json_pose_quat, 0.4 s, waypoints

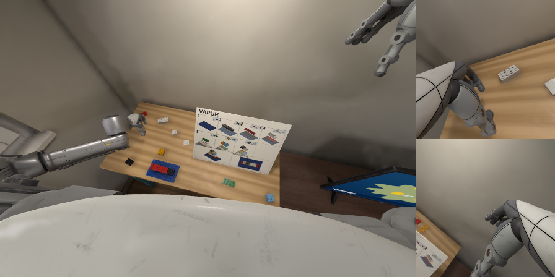R 510 -319 574, -1 -2 -100, 100 0 -1, 104, tips 9 -10 133, 25 112 135, 7 113 135, -11 113 131. L 556 413 76, 4 -12 -99, -97 -25 -1, 28, tips 15 -20 122, 17 -81 123, 7 -47 80, -11 -44 71. Base. Head 6 60. Camera 150 7 764, 48 5 -88, 10 -100 0
{"right": {"position": [0.510, -0.319, 0.574], "rotation": [0.003, 0.707, 0.707, -0.008], "gripper": 0.104, "thumb": [0.009, -0.010, 0.133], "index": [0.025, 0.112, 0.135], "middle": [0.007, 0.113, 0.135], "ring": [-0.011, 0.113, 0.131]}, "left": {"position": [0.556, 0.413, 0.076], "rotation": [0.034, 0.790, -0.609, 0.051], "gripper": 0.028, "thumb": [0.015, -0.020, 0.122], "index": [0.017, -0.081, 0.123], "middle": [0.007, -0.047, 0.080], "ring": [-0.011, -0.044, 0.071]}, "base": [0.000, 0.000, 0.000], "head": [0.098, 1.050]}

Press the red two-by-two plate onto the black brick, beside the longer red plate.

{"right": {"position": [0.511, -0.319, 0.574]}, "left": {"position": [0.695, 0.496, 0.063], "rotation": [0.002, 0.866, -0.500, 0.006], "thumb": [0.015, -0.019, 0.122], "index": [0.016, -0.081, 0.123], "middle": [0.007, -0.047, 0.081]}}
